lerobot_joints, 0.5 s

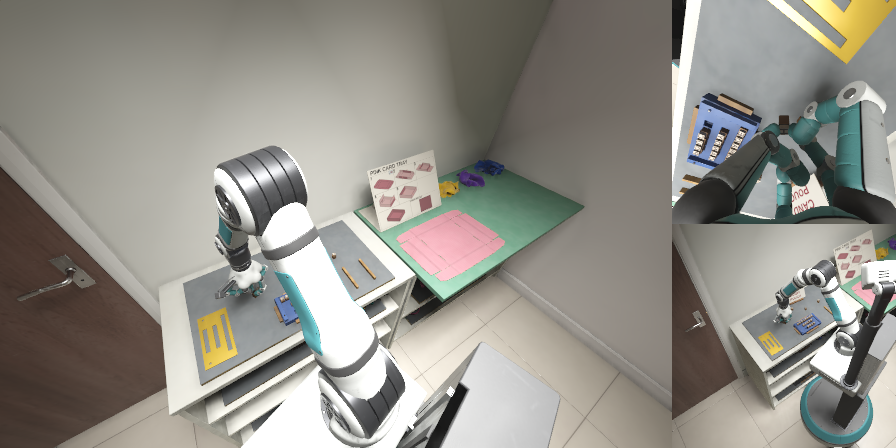R joints 3 29 115 -1 36 37, 536 -23 102, 0 -1 -100, 78 -63 0, 29, tips 0 28 100, 25 -8 109, 8 8 146, -16 22 108, -10 -5 146. Torso joints 721. Base. Camera 0 127 854, 51 -53 -67, -72 -69 0
{"j1.pos": 2.6, "j2.pos": 29.1, "j3.pos": 114.8, "j4.pos": -1.0, "j5.pos": 36.2, "j6.pos": 37.1, "grip.pos": 18, "thumb_x.pos": 0.0, "thumb_y.pos": 28.0, "thumb_z.pos": 99.6, "index_x.pos": 25.2, "index_y.pos": -8.4, "index_z.pos": 108.8, "middle_x.pos": 8.3, "middle_y.pos": 8.5, "middle_z.pos": 146.2, "ring_x.pos": -15.6, "ring_y.pos": 22.2, "ring_z.pos": 108.4, "little_x.pos": -10.5, "little_y.pos": -5.0, "little_z.pos": 146.0, "t1.pos": 721.3, "forward.pos": 0.0, "left.pos": 0.0, "turn_left.pos": 0.0}

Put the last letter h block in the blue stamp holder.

{"j1.pos": 13.3, "j2.pos": 18.8, "j3.pos": 133.6, "j4.pos": -3.0, "j5.pos": 28.1, "j6.pos": 54.8, "grip.pos": 9, "thumb_x.pos": 0.0, "thumb_y.pos": 27.9, "thumb_z.pos": 99.6, "index_x.pos": 25.5, "index_y.pos": -7.8, "index_z.pos": 109.4, "middle_x.pos": 1.4, "middle_y.pos": 2.6, "middle_z.pos": 141.8, "ring_x.pos": -16.0, "ring_y.pos": 21.9, "ring_z.pos": 108.8, "little_x.pos": -2.5, "little_y.pos": -0.4, "little_z.pos": 141.2, "t1.pos": 721.3, "forward.pos": 0.0, "left.pos": 0.1, "turn_left.pos": 0.0}
